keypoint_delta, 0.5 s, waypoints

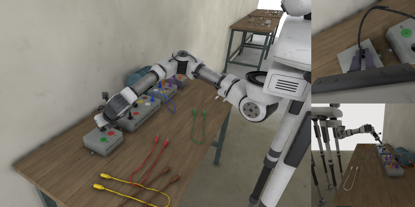R -235 558 738, -45 76 47, 72 0 69, 12. Base. Camera 646, 0 52 86, 100 0 0

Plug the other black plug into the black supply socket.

R500523501509502506491502490 B500500500
